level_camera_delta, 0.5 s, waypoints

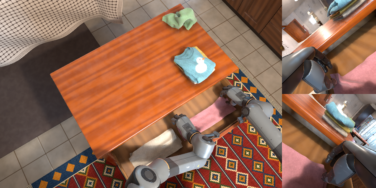R 427 1133 411, -11 98 19, -50 -22 84, 26, tips 17 25 124, 25 68 125, 6 68 124, -15 69 121. L 190 1133 276, -11 97 20, 50 23 -83, 26, tips 17 -25 123, 25 -68 124, 6 -68 124, -15 -69 121. Base. Camera 1834, -1 93 36, 100 1 0

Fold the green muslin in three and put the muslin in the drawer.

R502440498496500498504t500497500i500502500m500502500r500502500 L501440498496500497504t500502500i500497500m500498500r500498500 B500500500
